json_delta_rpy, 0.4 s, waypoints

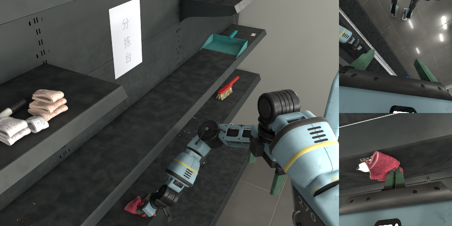R 584 -465 777, 49 -43 -76, 67 74 1, 4. L 325 -21 1347, 0 0 -100, 0 100 0, 110. Camera 735 515 1949, -23 -80 -55, -96 27 1

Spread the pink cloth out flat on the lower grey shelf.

{"right": {"position": {"x": -0.2, "y": 0.3, "z": 0.1}, "rotation": {"roll": 0.0, "pitch": 0.1, "yaw": -0.1}, "grip": 0.03}, "left": {"position": {"x": 0.2, "y": -0.2, "z": -0.1}}}
